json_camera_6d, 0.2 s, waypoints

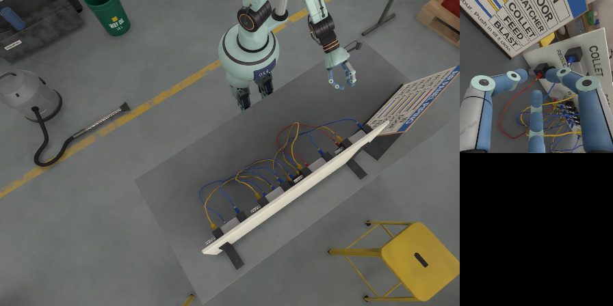R 479 -283 1106, 50 83 25, -58 53 -61, 30, tips 0 -23 147, 20 12 146, -20 11 146. Base. Camera 2083, -8 -36 -93
{"arm": {"position": [0.479, -0.283, 1.106], "rotation": [0.644, -0.157, -0.749, -0.583, 0.533, -0.613], "gripper": 0.030, "thumb": [0.000, -0.023, 0.147], "index": [0.020, 0.012, 0.146], "middle": [-0.020, 0.011, 0.146]}, "base": [0.000, 0.000, 0.000]}

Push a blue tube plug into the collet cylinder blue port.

{"arm": {"position": [0.482, -0.287, 1.105], "rotation": [0.644, -0.150, -0.750, -0.580, 0.543, -0.607], "gripper": 0.030, "thumb": [0.000, -0.023, 0.147], "index": [0.019, 0.012, 0.146], "middle": [-0.019, 0.011, 0.146]}, "base": [0.000, 0.000, 0.000]}
